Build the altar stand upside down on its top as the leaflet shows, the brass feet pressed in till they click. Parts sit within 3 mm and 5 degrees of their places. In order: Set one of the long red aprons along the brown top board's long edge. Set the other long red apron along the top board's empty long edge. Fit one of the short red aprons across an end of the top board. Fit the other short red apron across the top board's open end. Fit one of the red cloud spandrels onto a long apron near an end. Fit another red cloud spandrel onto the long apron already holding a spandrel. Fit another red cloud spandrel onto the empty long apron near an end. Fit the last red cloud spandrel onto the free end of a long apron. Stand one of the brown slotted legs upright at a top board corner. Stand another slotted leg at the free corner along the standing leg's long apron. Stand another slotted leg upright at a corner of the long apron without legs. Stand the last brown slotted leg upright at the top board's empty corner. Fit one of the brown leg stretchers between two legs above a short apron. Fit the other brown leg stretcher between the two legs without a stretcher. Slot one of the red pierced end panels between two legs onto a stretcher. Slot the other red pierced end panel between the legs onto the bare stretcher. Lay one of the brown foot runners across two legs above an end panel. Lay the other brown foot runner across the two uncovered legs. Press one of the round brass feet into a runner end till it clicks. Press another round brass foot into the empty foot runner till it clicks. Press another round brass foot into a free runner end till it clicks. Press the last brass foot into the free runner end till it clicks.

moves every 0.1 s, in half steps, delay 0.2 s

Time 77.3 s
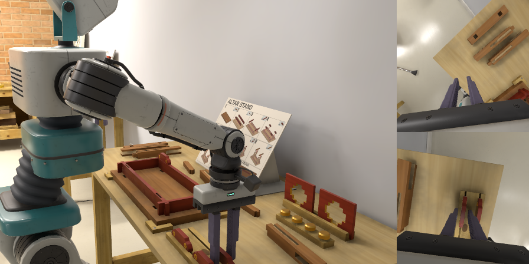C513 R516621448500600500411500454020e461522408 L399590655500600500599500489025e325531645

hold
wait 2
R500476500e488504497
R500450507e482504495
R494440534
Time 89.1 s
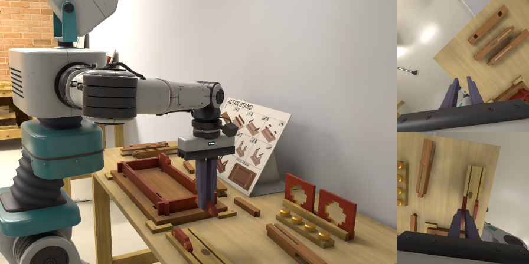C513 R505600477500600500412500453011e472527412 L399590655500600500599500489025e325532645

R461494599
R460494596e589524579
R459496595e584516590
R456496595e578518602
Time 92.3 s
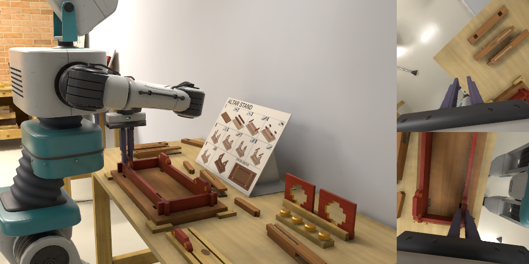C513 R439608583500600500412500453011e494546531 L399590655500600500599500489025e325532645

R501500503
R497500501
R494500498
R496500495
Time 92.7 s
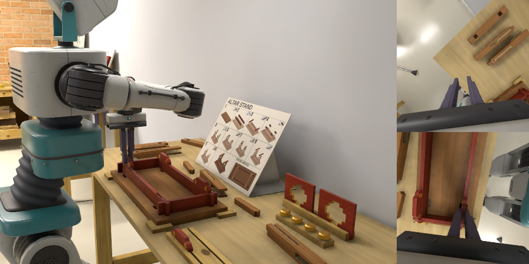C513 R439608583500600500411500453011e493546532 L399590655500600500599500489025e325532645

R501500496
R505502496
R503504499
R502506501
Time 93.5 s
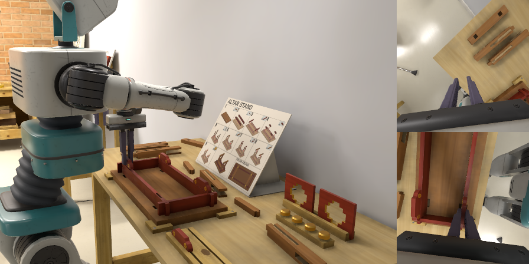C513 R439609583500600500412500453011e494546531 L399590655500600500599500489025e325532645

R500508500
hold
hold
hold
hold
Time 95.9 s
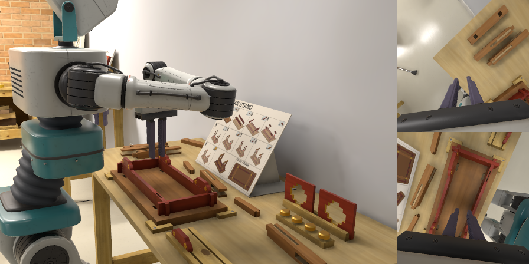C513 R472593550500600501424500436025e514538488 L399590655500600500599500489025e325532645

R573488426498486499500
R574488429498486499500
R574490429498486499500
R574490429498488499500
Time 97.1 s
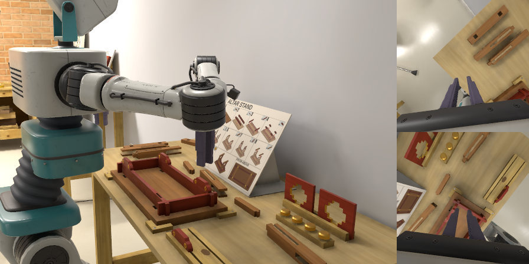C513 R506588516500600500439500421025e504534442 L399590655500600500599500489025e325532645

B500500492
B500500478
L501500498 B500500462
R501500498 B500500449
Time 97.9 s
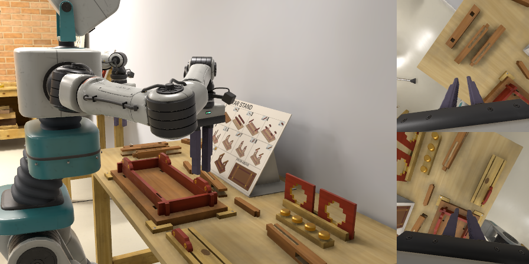C513 R502588493500600500423500436025e484534421 L427590650500600500595500468025e352531657

B500500441
B500500451
R500500502 B500500464
L498500502 B500500479
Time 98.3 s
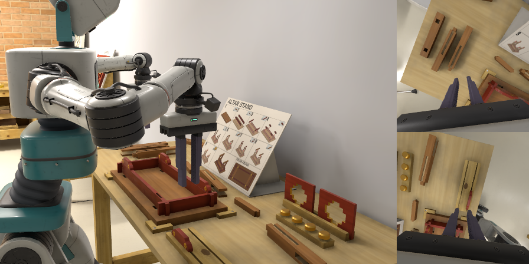C513 R494588473500600500413500451025e463534406 L449590642500600500587500452025e377531662

R502500502
L498500502
hold
hold
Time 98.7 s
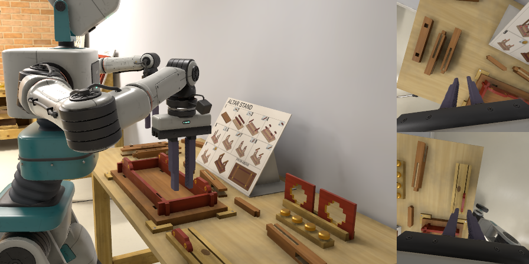C513 R492588470500600500411500454025e459534403 L453590640500600500586500448025e382532662

hold
R500520500500500500505
R500544500
R498566498
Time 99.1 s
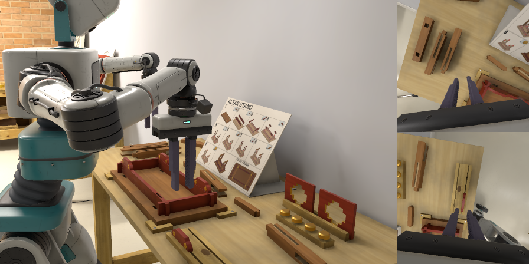C513 R492589470500600500411500454025e459535403 L453590640500600500586500448025e381532662

R498578498
R500568498
R500548498
R500524500
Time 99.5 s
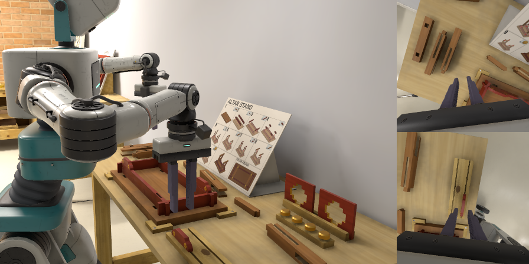C513 R492605469500600500411500454030e458540403 L453590640500600500586500448025e381532662

hold
R500500500
hold
R500502500
R500514500
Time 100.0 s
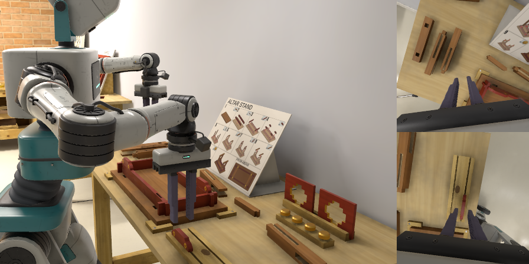C513 R492608469500600500411500454030e457541403 L453590640500600500586500448025e381532662

R500528500
R500540500502500500500
R500544500
R498544500
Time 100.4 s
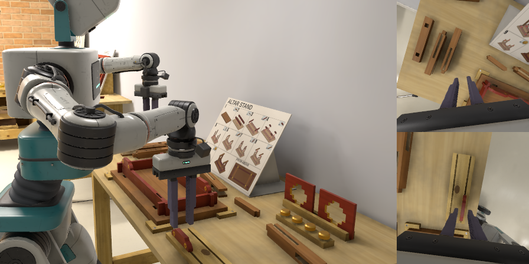C513 R492613469500600500411500454030e457542403 L453590640500600500586500448025e381532662

R500540500500500500500
R500524500
R500508500
hold
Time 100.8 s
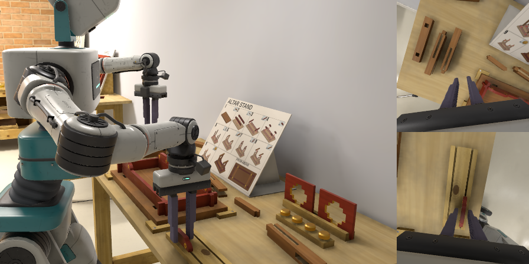C513 R492621469500600500411500454030e457545403 L453590640500600500586500448025e381532662

R500498500500500500470
hold
hold
hold
hold
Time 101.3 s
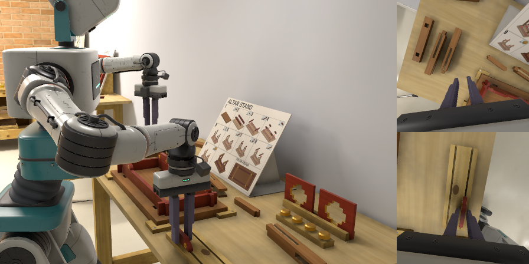C513 R492621469500600500411500454011e457545403 L453590640500600500586500448025e381532662

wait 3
R500480500
R500456502
R493440519
R484436538
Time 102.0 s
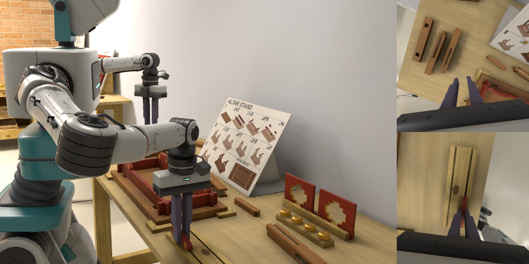C513 R492618469500600500411500454011e457543403 L453590640500600500586500448025e382532662

R477446559e545494533
R470460574e557496547
R467470584
R466476586
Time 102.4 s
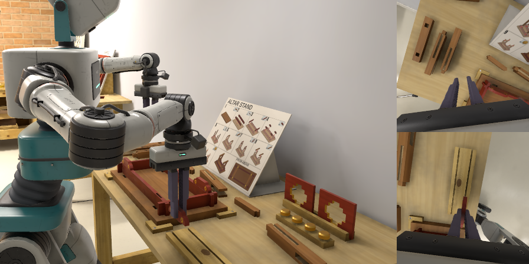C513 R488606479500600500411500454011e466542410 L453590640500600500586500448025e382531662

R466484588
R466488588
R466494588
R467502584
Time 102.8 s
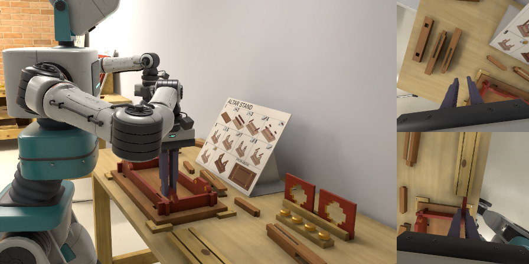C513 R480601498500600500411500454011e480544427 L453590640500600500586500448025e382531662

R474514565
R481520542
R491514521
hold
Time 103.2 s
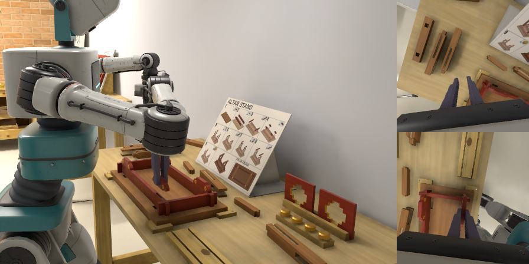C513 R474602514500600500411500454011e486547442 L453590640500600500586500448025e382531662

hold
hold
R500512500
R498522500
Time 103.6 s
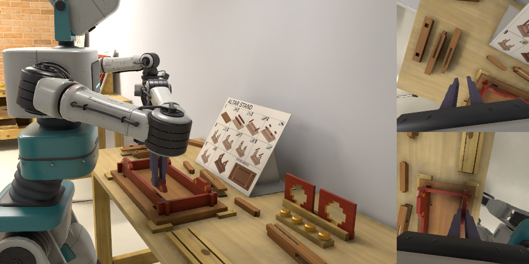C513 R473603516500600500411500454011e486548443 L453590640500600500586500448025e381531662

R500520498
R500512498
R500506500
R500504502
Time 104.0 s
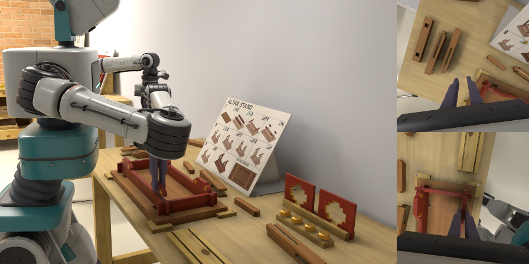C513 R473607516500600500411500454011e486550442 L453590640500600500586500448025e381531662

R502502502
hold
R500500502
R498500502
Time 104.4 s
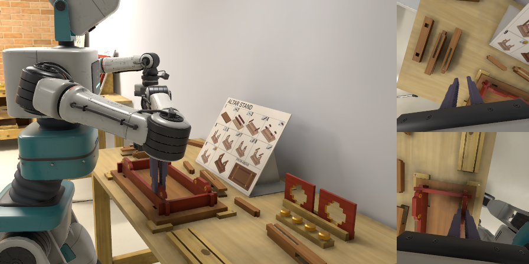C513 R473608516500600500411500454011e486550442 L453590640500600500586500448025e381531662

R496500499
R497502495
R501502496
R505500497
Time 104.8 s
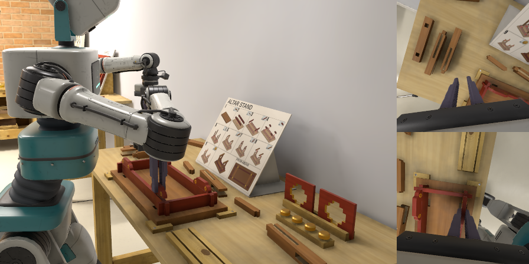C513 R473608516500600500411500454011e485550442 L453590640500600500586500448025e381531662

R502502500
R500504502
hold
hold
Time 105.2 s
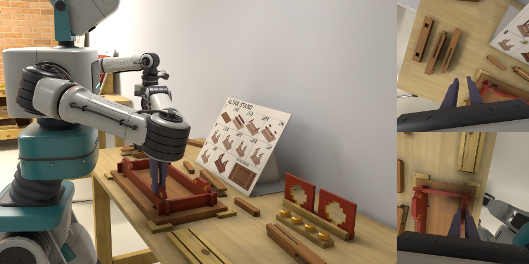C513 R473608516500600500411500454011e485550442 L453590640500600500586500448025e381531662

hold
R500504500
R500508500
R500508500
hold
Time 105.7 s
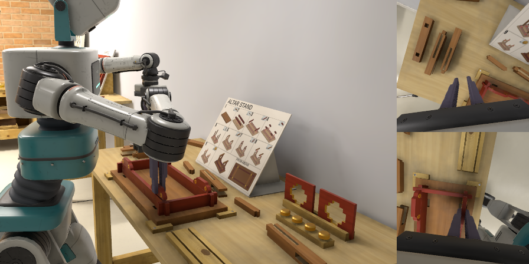C513 R473609516500600500411500454011e485551442 L453590640500600500586500448025e381531662

R500500500
hold
R500500500500500500514
hold
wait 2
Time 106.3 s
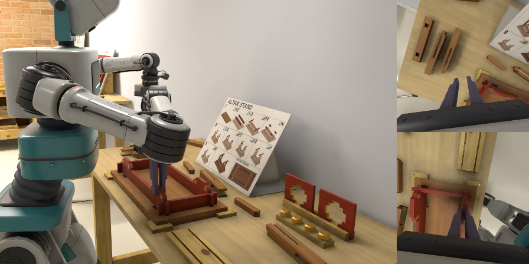C513 R473610516500600500411500454014e485551442 L453590640500600500586500448025e381531662

hold
hold
R500476500 L495510507503506494523
R501454494 L489520517506514489500
R505450466500504500500 L484530526510520485500
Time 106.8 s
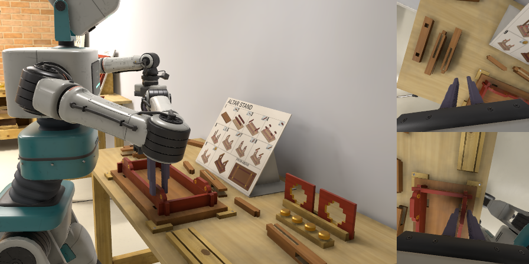C513 R473608516500600500411500454025e485550442 L452591641502600501585499447025e380532662

R511456433500508500500 L481536531513526480500
R512468409500510500500 L479538533516528478500
R514478401500512500500 L479538533517528480500
R514484399498512502500 L481538533517526480500e420512457
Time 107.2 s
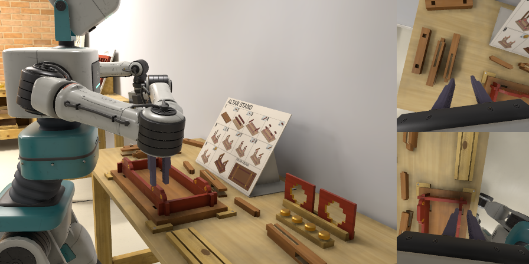C513 R475598503500600501409501459025e481544429 L448598647516598508573494432048e364535656

R516486397498510502500e424472405 L480538535519526481500e423514451
R516486397498510500500e413468411 L478538535521526483500e429512450
R514488397498512500500 L479534531521524483500
R514490397498512502500 L482530525516520486500
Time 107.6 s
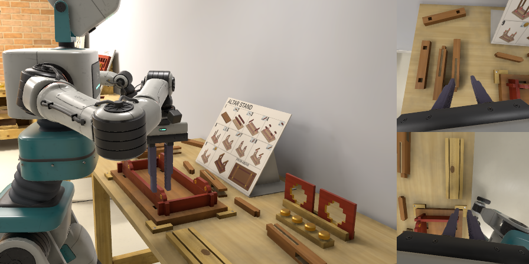C513 R479595480500600501406501467025e463538407 L444607655532593517556496418048e347537646

R516488397498512500500 L489520519512514490500
R516490397498512500500 L494510511507506495500
R516490395500510500500
R516490395500510500500
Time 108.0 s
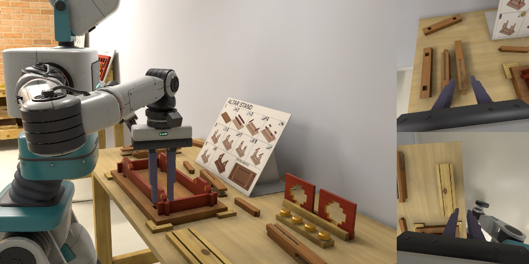C513 R482592457500600501403500475025e442533394 L441612659542588522547500411048e340537639

R514490401498512500500
R512494421498510500500
R509496443498506500500
R505498468
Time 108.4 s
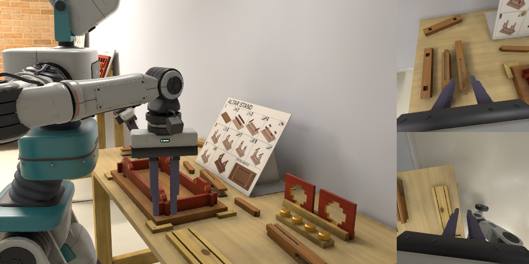C513 R485590437500600501401500483025e426528390 L441612659542588522547500412048e340537639

hold
hold
hold
hold
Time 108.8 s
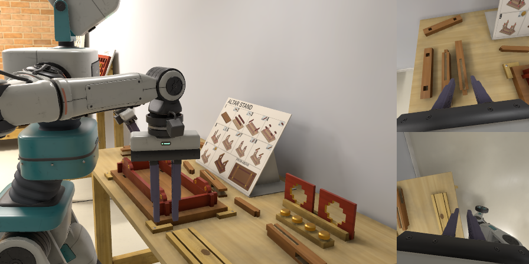C513 R486590433500600501401500484025e424528390 L441612659542588522547500412048e340537639

L506514503
L513528508
L517536511
L519538511e525510522
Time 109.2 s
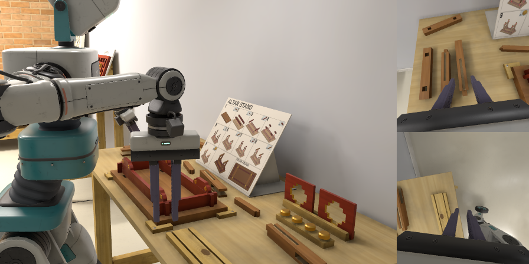C513 R486590433500600500401500484025e424528390 L443615660542588522547500412048e342537641

L519540509e529512523
L517536509e525514518
L509522506
hold
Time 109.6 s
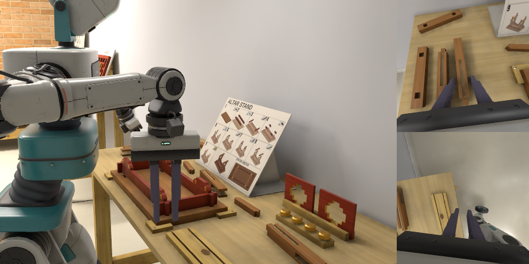C513 R486590433500600500401500484025e424528390 L447623662541588522547500412048e347539646

hold
L498500500500500500460
L500500500500500500460
L500500500500502500460
L500500500500502500460
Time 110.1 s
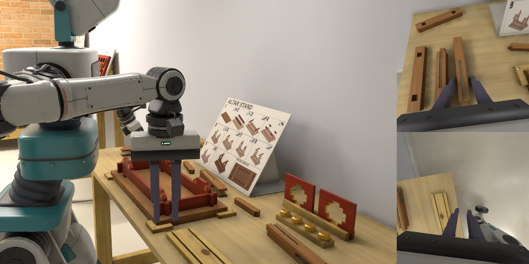C513 R486590433500600500401500484025e424528390 L447624662542588522547500412048e348540646

hold
hold
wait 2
L500476500
L498452500499498504500
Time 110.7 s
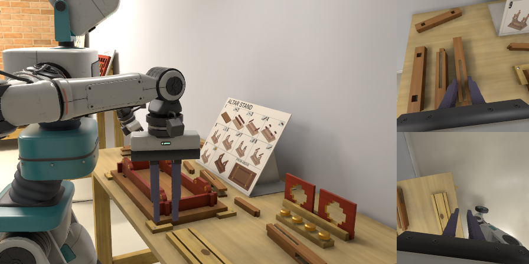C513 R486590433500600500401500484025e424528390 L447624662542588522546500411030e348540646

L497438491494498513500e507490507
L495436481488500522500
L495436467485502530500
L493440454483500532500
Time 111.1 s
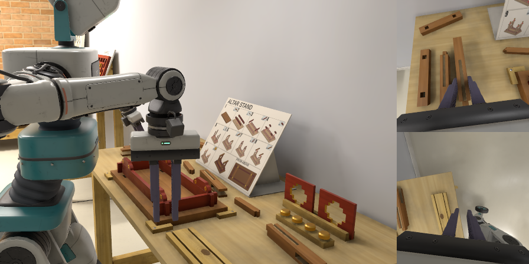C513 R486590433500600500401500484025e424527390 L446612660533593518547500412030e350537648

L492444446483500532500
L493446442483500532500
L493448440483500532500e580496535
L492450436483500532500
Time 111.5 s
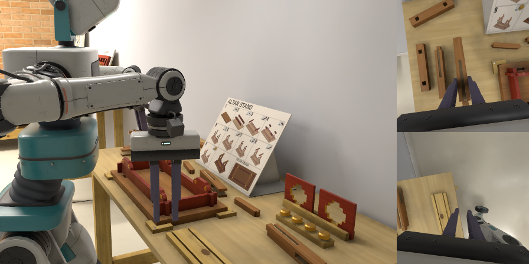C513 R486590433500600500401500484025e424527390 L444599649510599505547500412030e363534656

L492452434483500532500
L492454434483500534500
L492456432483500534500
L493458430483500532500
